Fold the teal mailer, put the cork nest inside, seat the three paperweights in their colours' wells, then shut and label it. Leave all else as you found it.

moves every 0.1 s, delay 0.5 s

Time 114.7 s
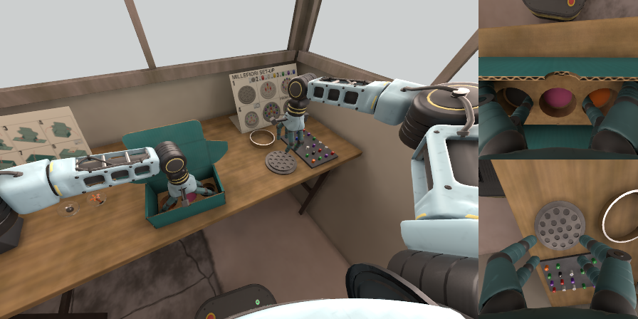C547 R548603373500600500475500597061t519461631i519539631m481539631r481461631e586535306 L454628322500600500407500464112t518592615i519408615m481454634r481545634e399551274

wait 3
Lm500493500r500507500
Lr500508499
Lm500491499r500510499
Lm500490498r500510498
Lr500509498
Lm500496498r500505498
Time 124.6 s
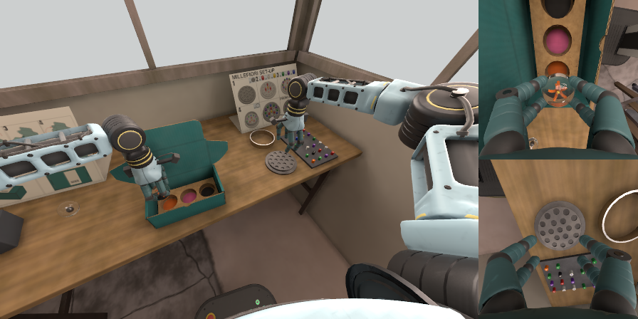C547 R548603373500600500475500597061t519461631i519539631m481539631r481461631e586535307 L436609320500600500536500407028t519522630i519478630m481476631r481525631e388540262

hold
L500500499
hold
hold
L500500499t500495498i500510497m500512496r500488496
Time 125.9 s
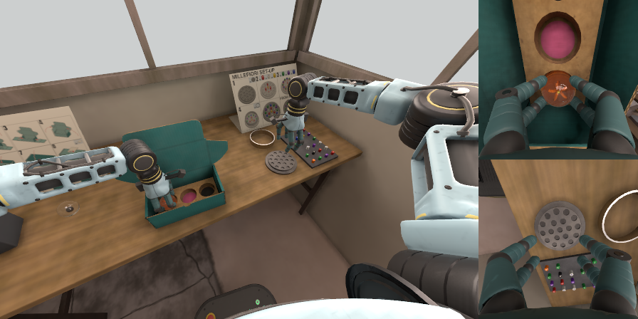C547 R548603373500600500475500597061t519461631i519539631m481539631r481461631e586535307 L436624320500600500536501407031t519523630i519476631m481474631r481527631e389546264

L486447482e486479477
L470461476e480485467
L456477473
L446490470
L442496471
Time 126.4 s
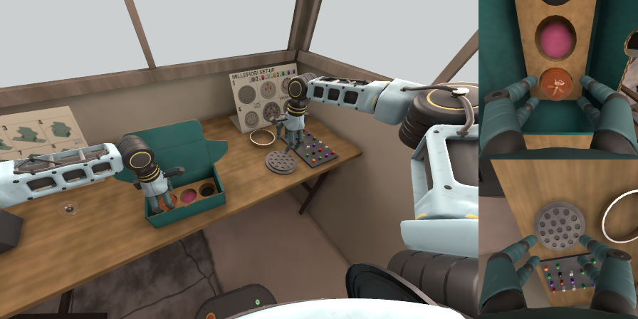C547 R548603373500600500475500597061t519461631i519539631m481539631r481461631e586535306 L436618319500600501536501407062t519539631i519461631m481461631r481539631e388544262

L440498474
L438499480
L437501490
L437503500
L436505509e499501495
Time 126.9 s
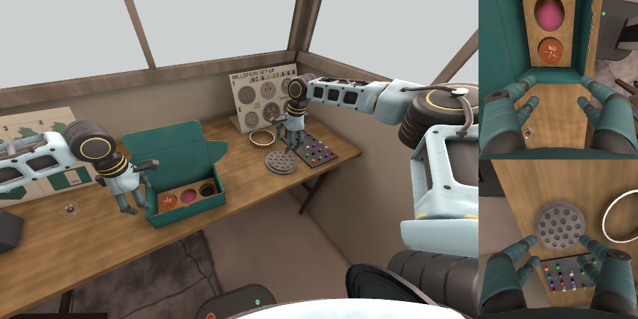C547 R548603373500600500475500597061t519461631i519539631m481539631r481461631e586535307 L423603311500600501536501407062t519539631i519461631m481461631r481539631e379540248

L436506513
L436506515
L437506515
L437506515
L437506515
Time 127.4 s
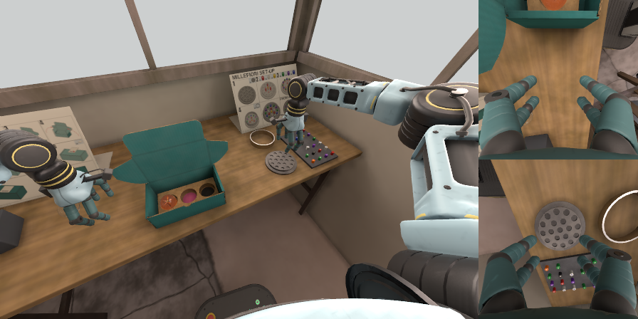C547 R548603373500600500475500597061t519461631i519539631m481539631r481461631e586535307 L398603304501600501536501407062t519539631i519461631m481461631r481539631e373544231

L437506515
L441505514
L458503510
hold
L493500501
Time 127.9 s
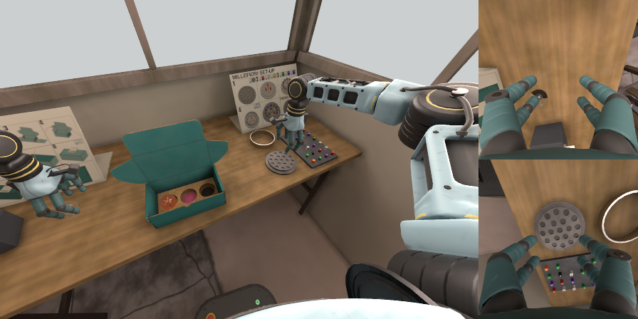C547 R548603373500600500475500597061t519461631i519539631m481539631r481461631e586535307 L371606311501600500536499407062t519539631i519461631m481461631r481539631e374545234

hold
hold
hold
L500516499e502502504
L499531499
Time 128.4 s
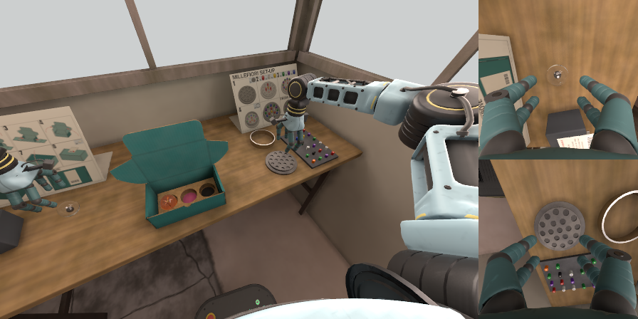C547 R548603373500600500475500597061t519461631i519539631m481539631r481461631e586535306 L350608317501600500536499407062t519539631i519461631m481461631r481539631e377546245

L499539498
L499536499
L500529499
L501523499
L501515499
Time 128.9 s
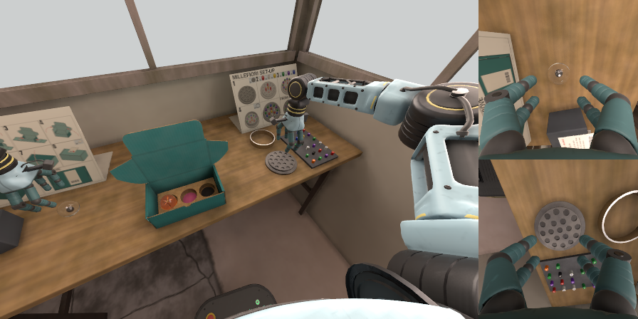C547 R548603373500600500475500597061t519461631i519539631m481539631r481461631e586535307 L350609317500600500536500407062t519539631i519461631m481461631r481539631e377547245

L501507499
hold
hold
hold
hold
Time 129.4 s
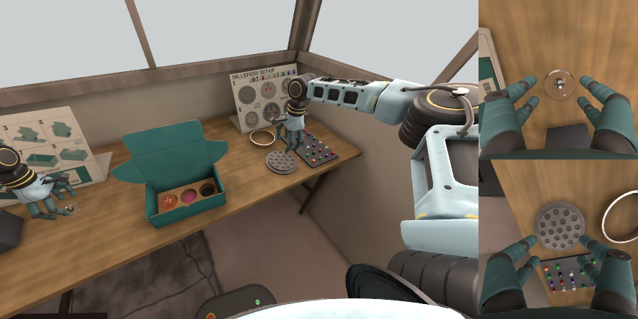C547 R548603373500600500475500597061t519461631i519539631m481539631r481461631e586535307 L349624317500600500536500407062t519539630i519461631m481461631r481539631e378551247

hold
L501498498
hold
hold
L501499499
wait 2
L501500499t500488500i500512500m500512500r500488500
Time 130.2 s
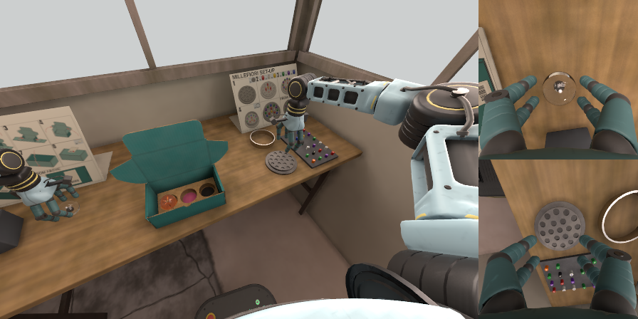C547 R548603373500600500475500597061t519461631i519539631m481539631r481461631e586535307 L349626317500600500536500407062t519539631i519461631m481461631r481539631e378552247

hold
Lt500488500i500512500m500512500r500488500
Lt500489500i500512500m500512500r500488500
Lt500489500i500512500m500512500r500488500
Lt500499500i500503499m500504499r500496499
L500499499t500495498i500510497m500511496r500490497
L500498499t499489495i500518493m500520492r500482493
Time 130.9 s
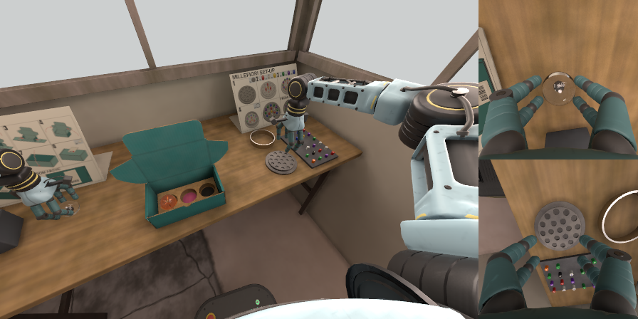C547 R548603373500600500475500597061t519461631i519539631m481539631r481461631e586535307 L349626317500600500536500407043t519529631i519470631m481470631r481530631e378552247

L501493499t499487495i500520492m500521492r500479492
L501484499i500519493
L501466499t500488496i500520493m500521492r500479492
L503450498
L512441496e496479490
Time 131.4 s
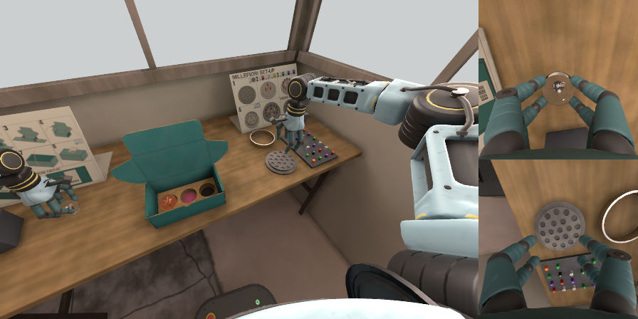C547 R548603373500600500475500597061t519461631i519539631m481539631r481461631e586535307 L349626317500600500536500407032t519524631i519476631m481476631r481524631e378552247

L523443493e495479485
L539458489e494483479
L551474486e494489476
L560487483
L564494482
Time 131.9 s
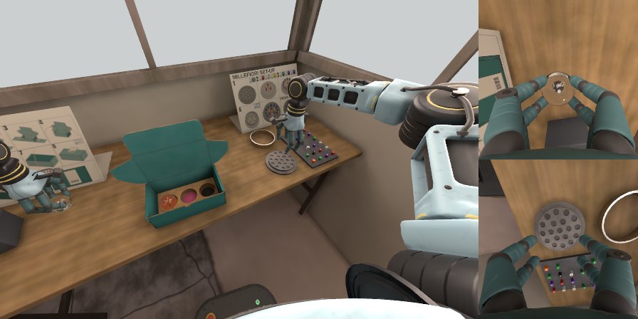C547 R549603373500600500475500597061t519461631i519539631m481539631r481461631e586535306 L350614316500600501536501407029t519523630i519477630m481477631r481523631e377549245

L566496482
L566497482
L566498483
L565498484
L566499490e503494512
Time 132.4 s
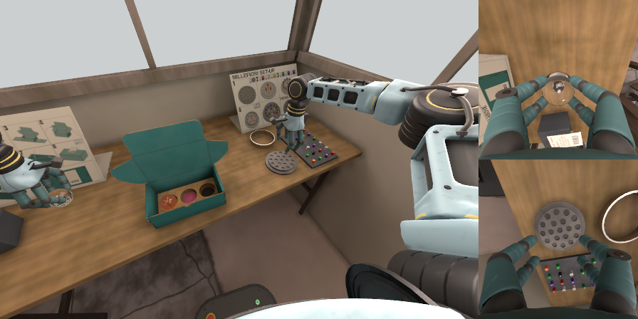C547 R548603373500600500475500597061t519461631i519539631m481539631r481461631e586535307 L367601312499600501536501407029t519523630i519477630m481477631r481523631e374543235

L566499497e506492523
L565500507e510489534
L564501516e515489544
L562502523e520490550
L561503526e525490552
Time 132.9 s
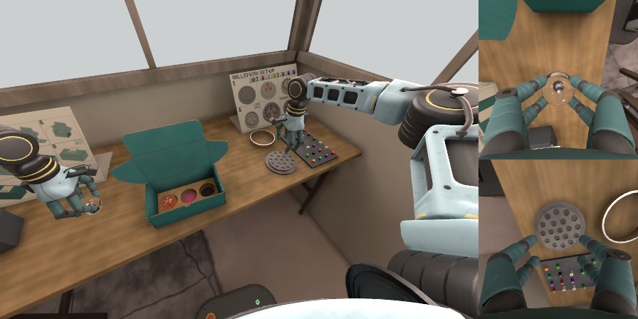C547 R548603373500600500475500597061t519461631i519539631m481539631r481461631e586535307 L395600305499600501536501407029t519523630i519477630m481477631r481523631e373543230

L561503528
L561503528
L561503528
L560502528
L560503528e545501544
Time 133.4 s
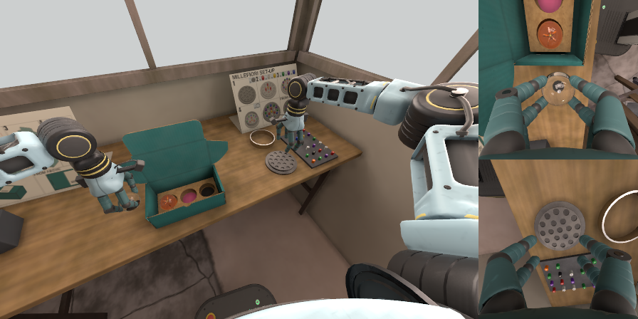C547 R548603373500600500475500597061t519461631i519539631m481539631r481461631e586535307 L421601310499600500536501407029t519523630i519477630m481477631r481523631e378539244

L560502529e549502541
L560503528e552503537
L557503527e552505532
L541502518
hold
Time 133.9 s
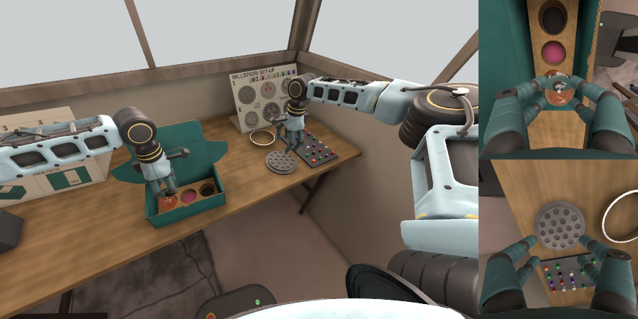C547 R548603373500600500475500597061t519461631i519539631m481539631r481461631e586535306 L446602322499600500536500407029t519523630i519477630m481477631r481523631e392537265

hold
hold
hold
hold
hold
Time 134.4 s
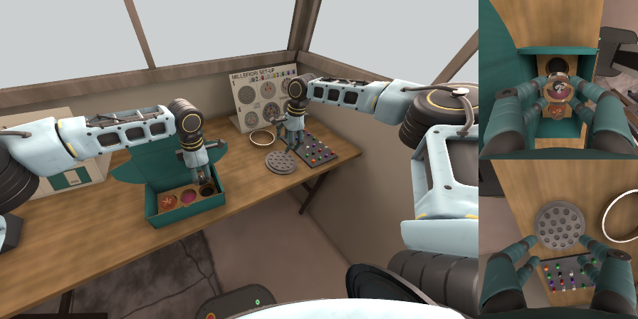C547 R548604372500600500475500597061t519461631i519539631m481539631r481461631e586535306 L468604332499600499536500407029t519523630i519477630m481477631r481523631e412538280

hold
L499499499
hold
hold
hold
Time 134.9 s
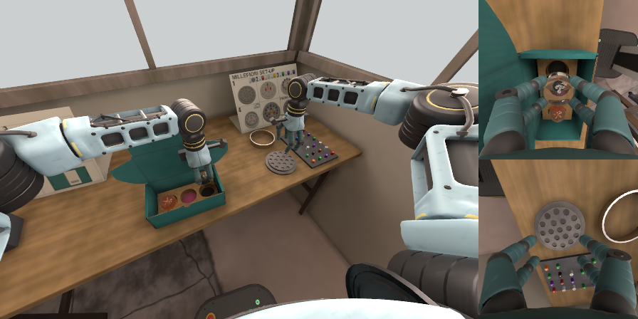C547 R548604373500600500475500597061t519461631i519539631m481539631r481461631e586535306 L469604333500600500536500407029t519523630i519477630m481477631r481523631e414539280

L499516498
L499532498
L499546498
L499546499e504522504
L499537499e504518503
L499524499e503512502
L500513498e502507501
